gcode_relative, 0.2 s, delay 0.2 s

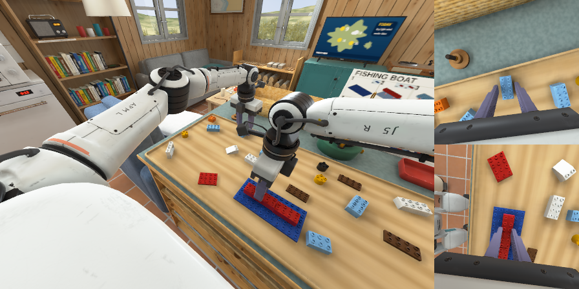R 401 82 48, 0 0 -100, 100 -4 0, 24. L 675 284 30, 14 -2 -99, -14 -99 0, 45. Base. Camera 138 50 432, 61 45 -65, 59 -80 0

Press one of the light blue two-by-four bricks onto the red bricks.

T1 G91 G1 X0.5 Y-0.1 Z-0.2 A0.1 B-0.1 C0.5 S12.9
T2 G91 G1 X0.0 Y0.0 Z0.0 A0.0 B0.0 C0.0 S15.4
